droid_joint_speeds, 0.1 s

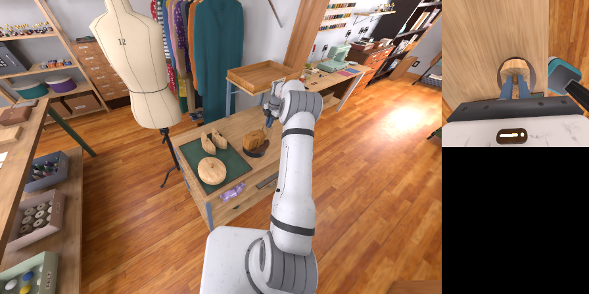R joints 6 51 62 0 68 52, 744 -70 188, -1 0 -100, -84 -54 1, 12. Torso joints 526. Camera 3 157 757, 68 6 -73, 9 -100 0

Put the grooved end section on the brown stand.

[0.01, 0.11, 0.05, 0.00, -0.16, -0.01, 1.00, 0.000]
